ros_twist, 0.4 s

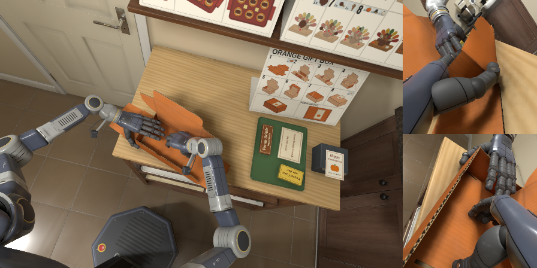R 513 -11 926, 1 1 -100, 6 100 1, 79, tips 13 0 124, 21 94 126, 3 94 125, -12 95 122, -28 95 107. L 509 151 907, 15 -44 -88, -11 88 -46, 73, tips 79 -61 90, 27 -143 97, 4 -153 102, -17 -144 98, -39 -124 85. Base. Camera 269 -149 1876, 35 9 -93, 47 -88 9

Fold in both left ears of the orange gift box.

right_twist: {linear: {x: -0.003, y: 0.000, z: 0.051}, angular: {x: 0.00, y: 0.01, z: -0.07}}
right_gripper: {position: 0.078}
right_thumb: {thumb_x: 0.000, thumb_y: 0.000, thumb_z: 0.000}
right_index: {index_x: 0.000, index_y: 0.000, index_z: 0.000}
right_middle: {middle_x: 0.000, middle_y: 0.000, middle_z: 0.000}
right_ring: {ring_x: 0.000, ring_y: 0.000, ring_z: 0.000}
right_little: {little_x: 0.000, little_y: 0.000, little_z: 0.000}
left_twist: {linear: {x: 0.002, y: 0.000, z: -0.001}, angular: {x: 0.00, y: 0.00, z: 0.00}}
left_gripper: {position: 0.070}
left_thumb: {thumb_x: -0.005, thumb_y: -0.006, thumb_z: 0.000}
left_index: {index_x: 0.000, index_y: 0.000, index_z: 0.000}
left_middle: {middle_x: 0.000, middle_y: 0.000, middle_z: 0.000}
left_ring: {ring_x: 0.000, ring_y: 0.000, ring_z: 0.000}
left_little: {little_x: 0.000, little_y: 0.000, little_z: 0.000}
cmd_vel: {linear: {x: 0.000, y: 0.000}, angular: {z: 0.000}}
